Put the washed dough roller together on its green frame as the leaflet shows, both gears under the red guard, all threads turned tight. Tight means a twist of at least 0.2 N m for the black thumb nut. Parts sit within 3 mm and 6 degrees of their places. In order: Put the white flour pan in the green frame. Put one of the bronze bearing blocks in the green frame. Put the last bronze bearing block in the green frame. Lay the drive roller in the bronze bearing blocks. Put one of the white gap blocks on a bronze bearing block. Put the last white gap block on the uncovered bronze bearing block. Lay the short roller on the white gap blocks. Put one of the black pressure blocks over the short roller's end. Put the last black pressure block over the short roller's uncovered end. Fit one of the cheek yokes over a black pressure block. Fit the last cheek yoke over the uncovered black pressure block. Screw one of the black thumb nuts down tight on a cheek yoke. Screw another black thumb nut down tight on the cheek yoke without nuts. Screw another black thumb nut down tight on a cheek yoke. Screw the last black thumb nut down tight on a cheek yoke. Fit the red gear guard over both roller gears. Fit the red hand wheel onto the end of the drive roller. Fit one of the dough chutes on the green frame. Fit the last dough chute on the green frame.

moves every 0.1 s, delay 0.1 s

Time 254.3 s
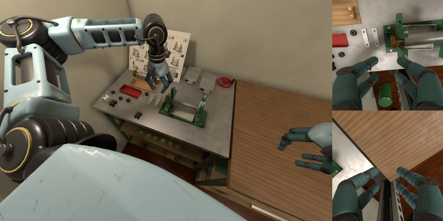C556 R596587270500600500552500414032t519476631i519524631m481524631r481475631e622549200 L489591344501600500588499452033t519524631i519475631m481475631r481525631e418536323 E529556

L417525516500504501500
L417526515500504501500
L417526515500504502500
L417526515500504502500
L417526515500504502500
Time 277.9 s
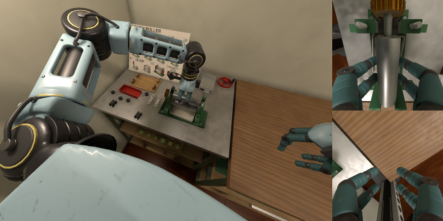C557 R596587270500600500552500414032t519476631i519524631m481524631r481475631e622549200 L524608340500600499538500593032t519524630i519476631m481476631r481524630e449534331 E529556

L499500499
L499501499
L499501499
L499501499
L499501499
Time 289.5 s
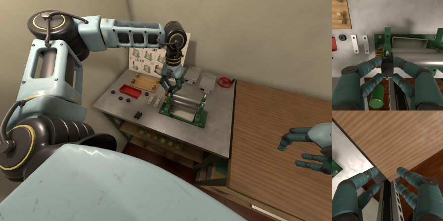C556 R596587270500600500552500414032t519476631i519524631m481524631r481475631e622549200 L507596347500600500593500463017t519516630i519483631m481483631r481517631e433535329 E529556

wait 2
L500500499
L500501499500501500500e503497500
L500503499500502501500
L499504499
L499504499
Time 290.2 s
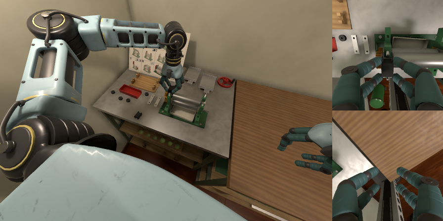C556 R596587270500600500552500414032t519476631i519524631m481524631r481475631e622549200 L507597348499600500592501462017t519516630i519483631m481483631r481517631e433534329 E529556

L499505499500500500500
L499505499
L499505499
L499504499
hold
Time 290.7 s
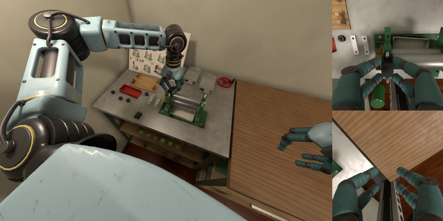C556 R596587270500600500552500414032t519476631i519524631m481524631r481475631e622549200 L507599347499600500592501461017t519516630i519483631m481483631r481517631e433535329 E529556

L499501499
hold
hold
L499504499
L499507499
L499507499
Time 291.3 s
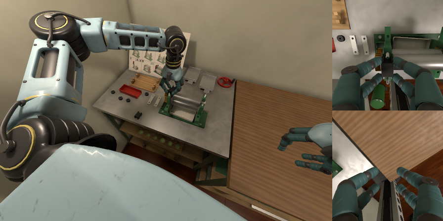C556 R596587270500600500552500414032t519476631i519524631m481524631r481475631e622549200 L507599347499600500592501461017t519516630i519483631m481483631r481517631e433535329 E529556

hold
hold
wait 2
Lt500493498i500512496m500512496r500488496
Lt501500500i500501500m500501500r500501500
Lt500502500i500498500m500498500r500502500
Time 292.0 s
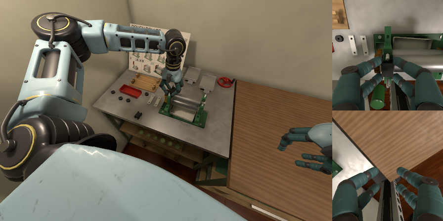C556 R596587270500600500552500414032t519476631i519524631m481524631r481475631e622549200 L506601347499600500592501461017t519516630i519483631m481483631r481517631e433536329 E529556

Lt500504500i500496500m500496500r500504500
Lt499505500i500495500m500494500r500505500
Lt500506500i500495500m500494500r500505500
Lt500504500i500497500m500496500
hold
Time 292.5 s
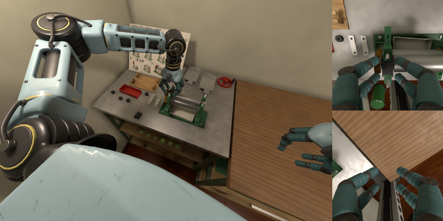C556 R596587270500600500552500414032t519476631i519524631m481524631r481475631e622549200 L506601347499600500592501461030t519523631i519477631m481476631r481523631e433536329 E529556

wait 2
L499488499t500501501i500499500r500501500
L497476499
L489469496
L476472492500501500500
L458486487500502500500
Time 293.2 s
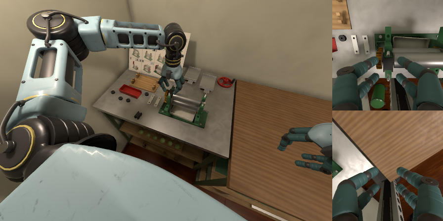C556 R596587270500600500552500414032t519476631i519524631m481524631r481475631e622549200 L506597347499600500592501461034t519525631i519475631m481475631r481525631e432534328 E529556

L442502483500503500500
L434523480499504500500
L433540479499504500500
L436552479499504500500
L439558479
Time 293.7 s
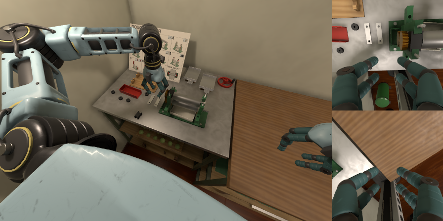C556 R596587270500600500552500414032t519476631i519524631m481524631r481475631e623549200 L486598342500600500591500458034t519525632i519475631m481475631r481525631e412540320 E529556

L445556480500503500500
L451551482500503501500
L461541486
L471530490500502501500
L482518493
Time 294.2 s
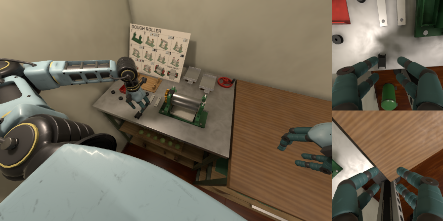C556 R597587271500600500552500414032t519476631i519524631m481524631r481475631e623549201 L464619335500600500589500454034t519525632i519475631m481475631r481525631e395552305 E529556

hold
hold
hold
hold
L500507499
L500514499
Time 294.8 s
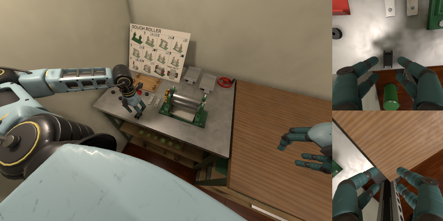C556 R597587271500600500552500414032t519476631i519524631m481524631r481475631e623549201 L460624333500600500588500453034t519525632i519475631m481475631r481525631e392553301 E529556

L500521499500501500500
L500523499
L500522499
L499519499500500499500
L500512499
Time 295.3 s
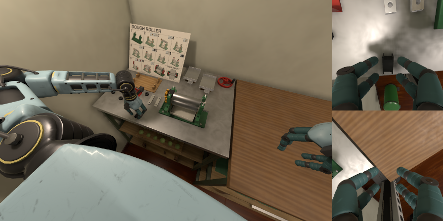C556 R597587271500600500552500414032t519476631i519524631m481524631r481475631e623549201 L460630333500600500588500453034t519525632i519475631m481475631r481525631e394553303 E529556

hold
hold
hold
hold
Lt500494500i500505500m500505500r500495500
hold
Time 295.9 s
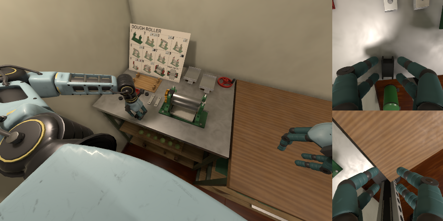C556 R597587271500600500552500414032t519476631i519524631m481524631r481475631e623549201 L460634333500600500588499453034t519525632i519475631m481475631r481525631e394553304 E529556

Lt500494500i500505500m500505500r500495500
Lt500494500i500505500m500505500r500495500
Lt500494500i500505500m500505500r500495500
Lt500496500i500505500m500505500r500495500
Lt500496498i500505498m500505498r500496498
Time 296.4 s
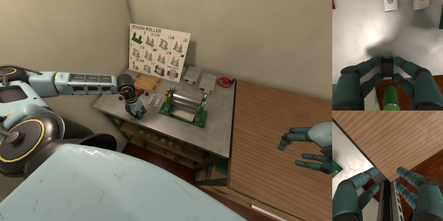C556 R596587271500600500552500414032t519476631i519524631m481524631r481475631e623549201 L460634333501600500588499453020t519517632i519481632m481482632r481518631e394553304 E529556

Lt500490496i500515495m500514495r500487495
Lt500484493i500523490m500522490r500478491
Lt500483492i500525488m500524488r500476489
hold
Lt500484493
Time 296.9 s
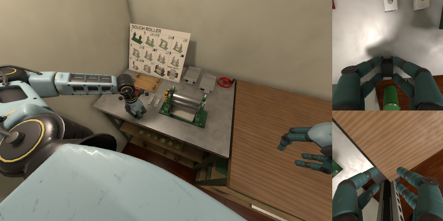C556 R597587271500600500552500414032t519476631i519524631m481524631r481475631e623549201 L460634333500600500588499453017t519515631i519482631m481483631r481516631e394553303 E529556

Lr500478490
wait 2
L500488499
L502476499
L512464499
L525458498500499500500
L540452499
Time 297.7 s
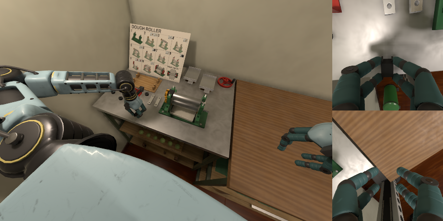C556 R597587271500600500552500414032t519476631i519524631m481524631r481475631e623549201 L461629333501600500588499453017t519515631i519482631m481483631r481517631e394553303 E529556

L551448499500498501500
L559445498e541473543
L562443498500498500500e550467542
L563443497500498500500
L563444497500497499500
